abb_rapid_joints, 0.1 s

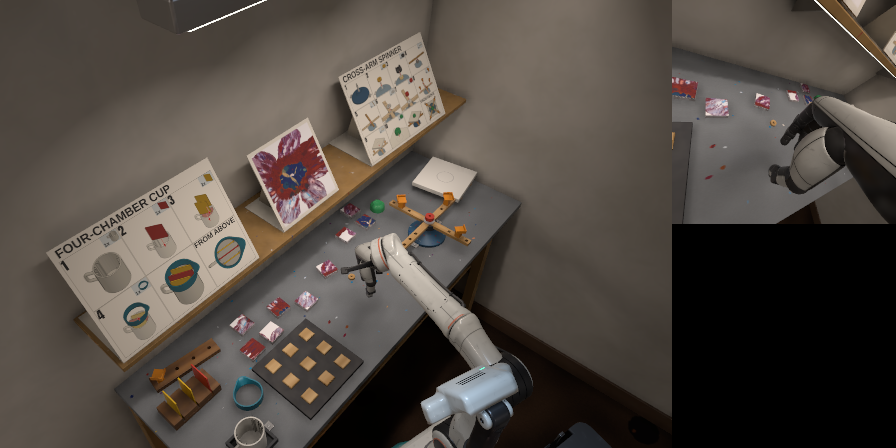R joints 2 -13 106 -32 65 6, 550 -45 946, -6 -1 -100, 93 -37 -6, 25, tips 22 34 176, 22 100 178, 9 61 105, -14 57 94, -30 56 85. Torso joints 256. Base. Camera -251 599 2202, 60 -39 -70, -55 -84 0
MoveAbsJ [2.3,-12.5,105.9,-32.0,65.0,5.8], vmax, fine, tool0;
g_MoveTo 25.3;
Set_thumb [21.6,33.9,176.1];
Set_index [21.9,99.7,178.0];
Set_middle [8.9,61.5,104.8];
Set_ring [-13.8,57.0,93.9];
Set_little [-29.9,55.6,84.8];
Set_torso [256.0];
Set_base [0.0,0.0,0.0];

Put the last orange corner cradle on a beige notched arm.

MoveAbsJ [-10.4,-12.4,107.1,-42.0,65.8,15.0], vmax, fine, tool0;
g_MoveTo 25.7;
Set_thumb [21.8,34.6,176.1];
Set_index [21.7,99.2,177.9];
Set_middle [9.2,61.8,104.6];
Set_ring [-13.8,57.0,94.0];
Set_little [-30.4,55.7,85.0];
Set_base [0.1,0.1,0.0];
